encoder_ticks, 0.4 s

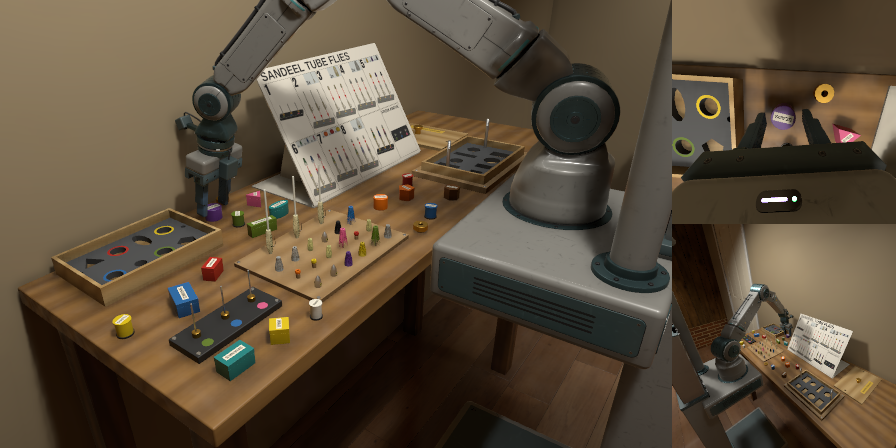R joints -18 51 3 85 -9 33 21, 660 207 32, 21 3 -98, 11 -99 0, 52. Torso joints 561. Base. Camera -131 835 480, 54 -71 -46, -80 -60 -3
1845,2623,2085,3018,1941,2421,2283,52,561,0,0,2048

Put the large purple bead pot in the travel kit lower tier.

1844,2628,2084,3017,1941,2416,2284,52,561,0,0,2048
